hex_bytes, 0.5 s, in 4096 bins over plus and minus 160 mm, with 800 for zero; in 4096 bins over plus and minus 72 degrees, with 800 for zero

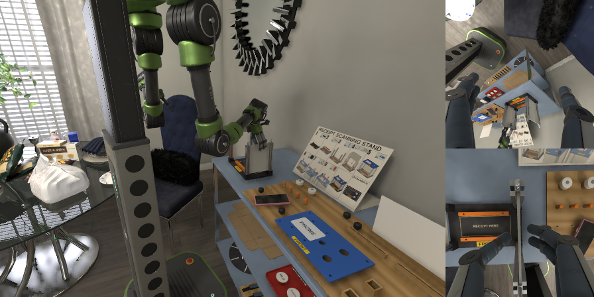R 192 395 1104, 26 96 5, 38 -5 -92, 26, tips 0 -22 146, 12 21 147, -12 21 147. L -392 259 1439, 30 94 -15, 45 0 89, 126, tips 0 75 145, 12 -74 147, -12 -74 147. Base. Camera 582, -1 34 94, 100 2 0

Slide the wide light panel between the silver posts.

8588136B6800800800CB2800800800800800800800800800800800800800800800000800800800800800800800800800800800800
